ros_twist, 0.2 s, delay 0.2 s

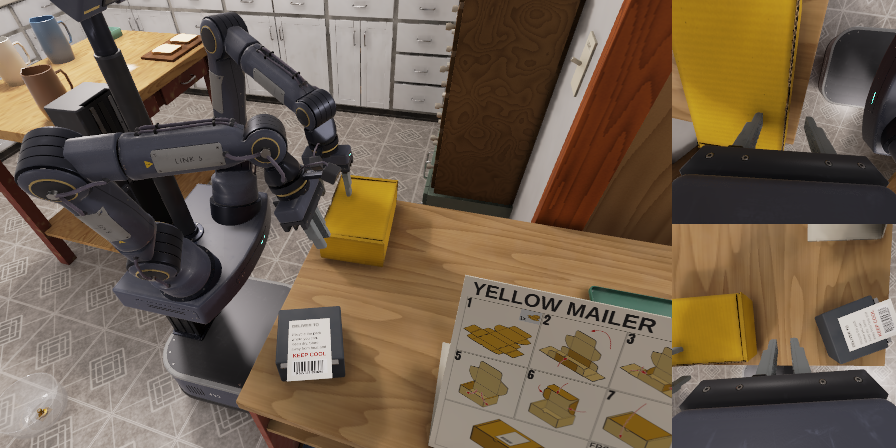R 458 -174 169, 34 1 -94, 2 -100 -1, 18. L 417 67 85, 14 1 -99, -99 -1 -14, 60. Base. Camera 643 -660 710, -22 68 -70, 97 26 -5

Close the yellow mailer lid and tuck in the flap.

right_twist: {linear: {x: 0.026, y: -0.061, z: -0.023}, angular: {x: 0.68, y: 0.38, z: 0.32}}
right_gripper: {position: 0.030}
left_twist: {linear: {x: 0.028, y: 0.017, z: 0.116}, angular: {x: -0.03, y: 0.14, z: 0.04}}
left_gripper: {position: 0.020}
cmd_vel: {linear: {x: 0.000, y: 0.000}, angular: {z: 0.00}}
